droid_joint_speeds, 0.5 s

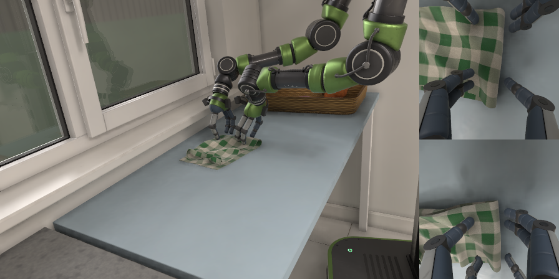R joints -11 22 60 37 -63 113, 611 -56 812, 0 0 -100, -40 -92 0, 52, tips 0 -35 146, 12 34 146, -12 34 146. L joints -22 5 82 38 -74 74, 511 -14 812, 34 -7 -94, -40 -91 -7, 52, tips 0 35 146, 12 -34 147, -12 -34 146. Torso joints 709. Base. Camera 277 1071 1231, 31 -89 -35, -95 -28 -12

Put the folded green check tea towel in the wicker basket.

[0.00, 0.05, -0.13, 0.03, 0.05, -0.05, 0.59, 0.000, 0.000, 0.000, 0.000, 0.000, 0.000, 0.000, 0.000, 0.000, 0.00, 0.02, -0.09, 0.02, 0.05, -0.05, 0.59, 0.000, 0.000, 0.000, 0.000, 0.000, 0.000, 0.000, 0.000, 0.000, -0.001, 0.000, 0.000, 0.000]
